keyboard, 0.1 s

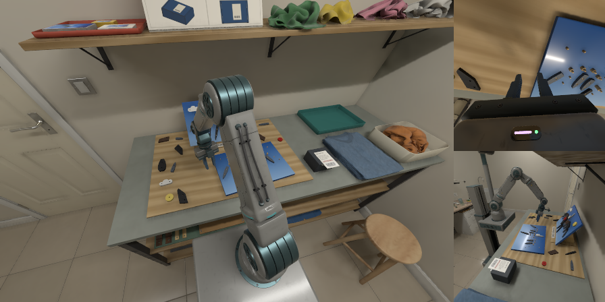R -87 636 490, 14 97 -21, 83 0 56, 32. Base. Head -14 47. Camera 1542, 0 73 68, 100 0 0

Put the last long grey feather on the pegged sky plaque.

> a14 w2 i1 q9 j1
